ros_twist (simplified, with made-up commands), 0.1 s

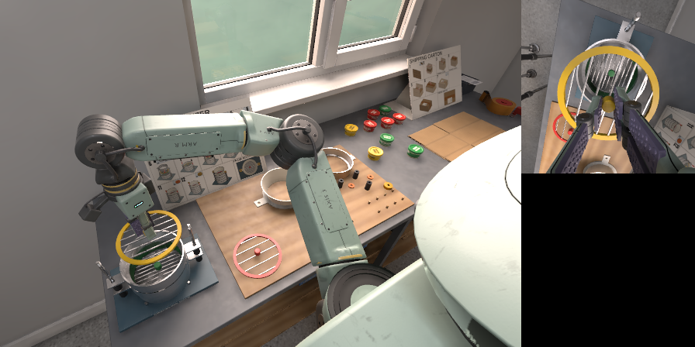R 611 267 231, -1 -1 -100, 95 31 -1, 16. Base. Camera 180 211 736, 64 -35 -69, -48 -88 0

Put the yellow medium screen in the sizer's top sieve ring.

twist: {linear: {x: 0.002, y: 0.028, z: -0.091}, angular: {x: 0.00, y: 0.00, z: 0.00}}
gripper: {position: 0.008}
cmd_vel: {linear: {x: 0.000, y: 0.000}, angular: {z: 0.00}}
